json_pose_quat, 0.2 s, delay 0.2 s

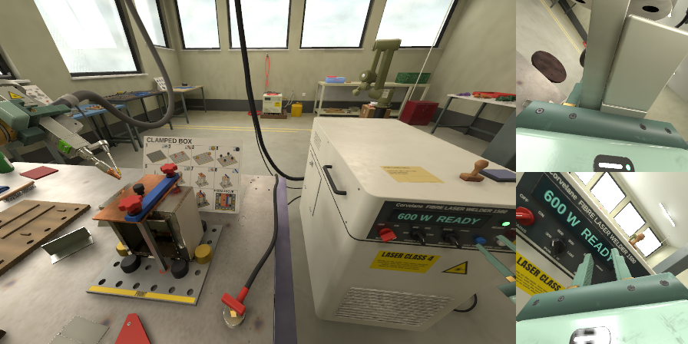R 567 -510 144, 97 20 12, 0 -52 86, 34. L 617 642 394, 100 4 -3, 5 -71 70, 48. Base. Head 9 31. Camera 216 16 514, 84 13 -52, 16 -99 0
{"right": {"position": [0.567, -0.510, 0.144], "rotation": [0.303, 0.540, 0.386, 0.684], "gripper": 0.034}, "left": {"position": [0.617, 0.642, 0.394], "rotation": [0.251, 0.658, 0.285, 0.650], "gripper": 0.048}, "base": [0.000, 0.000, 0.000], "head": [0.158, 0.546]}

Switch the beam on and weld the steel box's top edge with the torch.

{"right": {"position": [0.563, -0.528, 0.060], "rotation": [0.250, 0.643, 0.296, 0.660]}, "left": {"position": [0.616, 0.639, 0.400], "rotation": [0.252, 0.657, 0.282, 0.653], "gripper": 0.037}, "head": [0.160, 0.547]}
